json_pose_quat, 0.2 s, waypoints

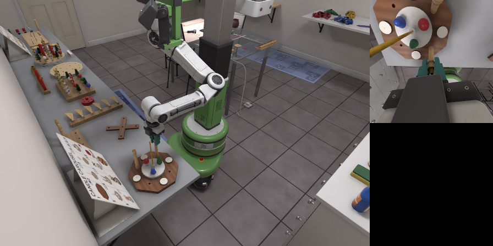R 566 274 906, 0 -1 -100, 23 -97 1, 18. Base. Camera 952 977 1718, -48 -58 -66, -78 63 1
{"arm": {"position": [0.566, 0.274, 0.906], "rotation": [0.006, 0.993, 0.117, -0.002], "gripper": 0.018}, "base": [0.000, 0.000, 0.000]}

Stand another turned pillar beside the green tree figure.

{"arm": {"position": [0.567, 0.274, 0.900], "gripper": 0.000}}
